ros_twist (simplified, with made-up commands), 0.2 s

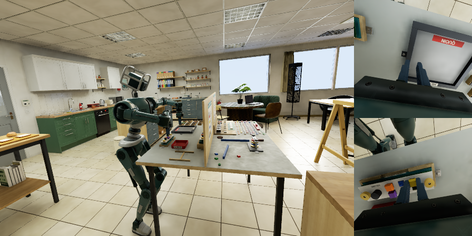R 252 132 60, 0 0 -100, -2 100 0, 18. L 300 379 113, 0 0 -100, -2 100 0, 19. Base. Camera 815 -1220 492, -32 93 -19, 95 31 -7

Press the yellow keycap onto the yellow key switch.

right_twist: {linear: {x: 0.000, y: 0.001, z: -0.034}, angular: {x: 0.00, y: 0.00, z: 0.00}}
right_gripper: {position: 0.000}
left_twist: {linear: {x: 0.000, y: 0.000, z: 0.000}, angular: {x: 0.00, y: 0.00, z: 0.00}}
left_gripper: {position: 0.019}
cmd_vel: {linear: {x: 0.000, y: 0.000}, angular: {z: 0.00}}
